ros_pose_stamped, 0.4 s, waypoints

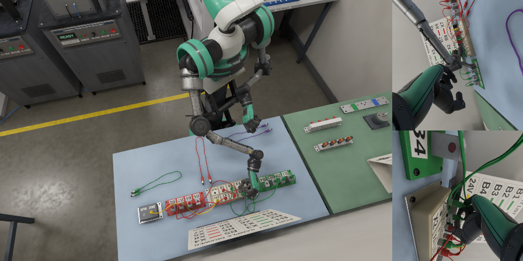R 574 -352 910, -5 -88 -48, 99 -9 6, 3, tips 17 34 106, 18 58 108, 6 45 62, -10 43 56, -22 42 51. L 382 -69 1024, 82 30 -49, -34 94 0, 15, tips 17 -26 106, 17 -68 108, 6 -43 74, -10 -40 66, -21 -39 59. Base. Camera 616 -643 2021, -39 27 -88, 62 78 -3
right_pose: {position: {x: 0.5741, y: -0.3524, z: 0.9097}, orientation: {x: 0.645, y: 0.569, z: -0.359, w: 0.363}}
right_gripper: {position: 0.0027}
right_thumb: {thumb_x: 0.0166, thumb_y: 0.0338, thumb_z: 0.1062}
right_index: {index_x: 0.0183, index_y: 0.0576, index_z: 0.1082}
right_middle: {middle_x: 0.0060, middle_y: 0.0454, middle_z: 0.0624}
right_ring: {ring_x: -0.0101, ring_y: 0.0433, ring_z: 0.0559}
right_little: {little_x: -0.0218, little_y: 0.0419, little_z: 0.0509}
left_pose: {position: {x: 0.3822, y: -0.0691, z: 1.0241}, orientation: {x: -0.150, y: 0.851, z: 0.088, w: 0.495}}
left_gripper: {position: 0.0147}
left_thumb: {thumb_x: 0.0169, thumb_y: -0.0262, thumb_z: 0.1063}
left_index: {index_x: 0.0170, index_y: -0.0682, index_z: 0.1082}
left_middle: {middle_x: 0.0064, middle_y: -0.0435, middle_z: 0.0738}
left_ring: {ring_x: -0.0096, ring_y: -0.0401, ring_z: 0.0656}
left_little: {little_x: -0.0211, little_y: -0.0392, little_z: 0.0595}
base: {forward: 0.0000, left: 0.0000, turn_left: 0.000}

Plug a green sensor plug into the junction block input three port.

right_pose: {position: {x: 0.5732, y: -0.3525, z: 0.9083}, orientation: {x: 0.644, y: 0.567, z: -0.361, w: 0.366}}
right_gripper: {position: 0.0000}
right_thumb: {thumb_x: 0.0205, thumb_y: 0.0550, thumb_z: 0.0931}
right_index: {index_x: 0.0233, index_y: 0.0366, index_z: 0.0941}
right_ring: {ring_x: -0.0103, ring_y: 0.0435, ring_z: 0.0557}
right_little: {little_x: -0.0220, little_y: 0.0418, little_z: 0.0513}
left_pose: {position: {x: 0.3827, y: -0.0696, z: 1.0239}, orientation: {x: -0.150, y: 0.852, z: 0.088, w: 0.495}}
left_gripper: {position: 0.0146}
left_thumb: {thumb_x: 0.0172, thumb_y: -0.0253, thumb_z: 0.1064}
left_index: {index_x: 0.0169, index_y: -0.0681, index_z: 0.1081}
left_middle: {middle_x: 0.0064, middle_y: -0.0435, middle_z: 0.0739}
left_ring: {ring_x: -0.0096, ring_y: -0.0405, ring_z: 0.0653}
left_little: {little_x: -0.0213, little_y: -0.0388, little_z: 0.0587}
base: {forward: 0.0000, left: -0.0001, turn_left: 0.000}
